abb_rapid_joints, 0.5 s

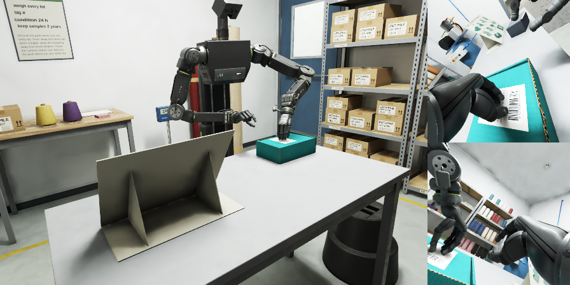R joints -5 24 -63 111 -94 -58 107, 377 -6 966, 84 22 -50, 52 -6 85, 12, tips 13 22 105, 13 56 106, 6 37 62, -9 34 55, -18 33 50. L joints 51 48 -86 105 46 -34 17, 458 103 891, 3 -4 -100, -63 78 -5, 14, tips 12 -25 105, 17 -52 105, 4 -52 105, -11 -53 102, -23 -54 92. Torso joints 845. Base. Camera 1536 -723 1281, -88 37 -29, 40 91 -5
T_ROB_R: MoveAbsJ [-5.1,24.3,-63.3,111.0,-93.7,-58.1,107.2], vmax, fine, tool0;
T_ROB_R: g_MoveTo 11.6;
T_ROB_R: Set_thumb [13.1,22.1,104.9];
T_ROB_R: Set_index [13.0,56.2,105.7];
T_ROB_R: Set_middle [5.6,36.5,62.0];
T_ROB_R: Set_ring [-8.7,33.9,55.1];
T_ROB_R: Set_little [-18.2,32.9,49.8];
T_ROB_L: MoveAbsJ [50.7,48.4,-86.1,105.2,46.1,-33.7,16.8], vmax, fine, tool0;
T_ROB_L: g_MoveTo 14.1;
T_ROB_L: Set_thumb [12.4,-25.4,104.5];
T_ROB_L: Set_index [17.4,-52.2,105.4];
T_ROB_L: Set_middle [3.6,-51.9,105.5];
T_ROB_L: Set_ring [-10.5,-53.0,102.3];
T_ROB_L: Set_little [-23.3,-54.1,91.9];
Set_torso [844.5];
Set_base [0.0,0.0,0.0];

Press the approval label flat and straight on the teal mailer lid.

T_ROB_R: MoveAbsJ [-5.2,24.4,-63.4,111.2,-93.8,-58.1,107.1], vmax, fine, tool0;
T_ROB_R: g_MoveTo 11.5;
T_ROB_R: Set_thumb [13.0,22.5,105.1];
T_ROB_R: Set_index [12.9,56.0,105.7];
T_ROB_R: Set_middle [5.6,36.6,61.7];
T_ROB_R: Set_ring [-8.8,34.0,54.4];
T_ROB_R: Set_little [-17.5,33.0,49.1];
T_ROB_L: MoveAbsJ [49.9,50.6,-86.4,110.8,41.2,-35.7,21.9], vmax, fine, tool0;
T_ROB_L: g_MoveTo 13.6;
T_ROB_L: Set_thumb [12.4,-26.4,104.5];
T_ROB_L: Set_index [17.4,-52.2,105.5];
T_ROB_L: Set_middle [3.6,-52.1,105.6];
T_ROB_L: Set_ring [-10.5,-53.1,102.3];
T_ROB_L: Set_little [-23.3,-54.2,91.8];
Set_base [0.1,0.0,0.0];
